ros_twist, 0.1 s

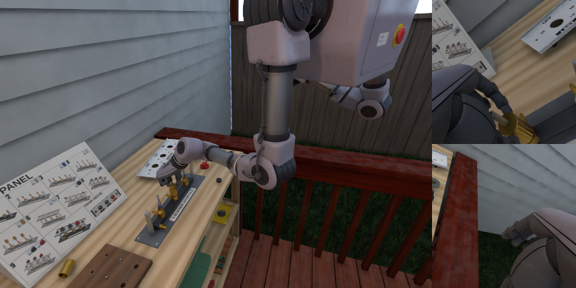R 399 -330 286, -1 0 -100, 100 0 -1, 96, tips 15 -12 123, 26 105 124, 5 106 125, -16 106 122, -40 102 103. L 413 327 102, -1 0 -100, -83 -56 1, 13, tips 15 -27 124, 22 -66 125, 5 -44 64, -12 -41 57, -27 -39 52. Base. Camera -262 617 686, 69 -54 -49, -63 -77 -4

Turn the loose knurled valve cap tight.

right_twist: {linear: {x: 0.000, y: 0.000, z: 0.000}, angular: {x: 0.00, y: 0.00, z: 0.00}}
right_gripper: {position: 0.096}
right_thumb: {thumb_x: 0.000, thumb_y: 0.000, thumb_z: 0.000}
right_index: {index_x: 0.000, index_y: 0.000, index_z: 0.000}
right_middle: {middle_x: 0.000, middle_y: 0.000, middle_z: 0.000}
right_ring: {ring_x: 0.000, ring_y: 0.000, ring_z: 0.000}
right_little: {little_x: 0.000, little_y: 0.000, little_z: 0.000}
left_twist: {linear: {x: 0.009, y: -0.002, z: -0.001}, angular: {x: -0.02, y: -0.04, z: -2.12}}
left_gripper: {position: 0.000}
left_thumb: {thumb_x: 0.000, thumb_y: 0.000, thumb_z: 0.000}
left_index: {index_x: 0.000, index_y: 0.000, index_z: 0.000}
left_middle: {middle_x: 0.000, middle_y: 0.000, middle_z: 0.000}
left_ring: {ring_x: -0.002, ring_y: -0.018, ring_z: -0.010}
left_little: {little_x: 0.000, little_y: 0.000, little_z: 0.000}
cmd_vel: {linear: {x: 0.000, y: 0.000}, angular: {z: 0.00}}
